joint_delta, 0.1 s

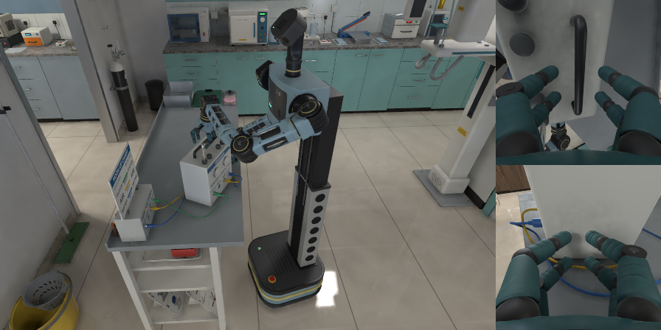R joints -33 12 20 84 109 -70 -30, 298 -247 920, 61 75 -26, 77 -63 0, 15, tips 19 -15 131, 19 16 131, -19 15 131, -19 -15 131. L joints 62 -5 -71 85 -131 95 39, 432 -141 1142, 20 -16 -97, 75 -61 26, 45, tips 19 31 131, 19 -31 131, -19 -31 131, -19 30 132. Torso joints 914. Base. Camera 586 1112 1928, -23 -77 -60, -95 30 -1

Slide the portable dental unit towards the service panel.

R506496493504493508505499i500500500m500500500r500500500 L488497485477489472493499i500500500m500500500r500500500 B500500500
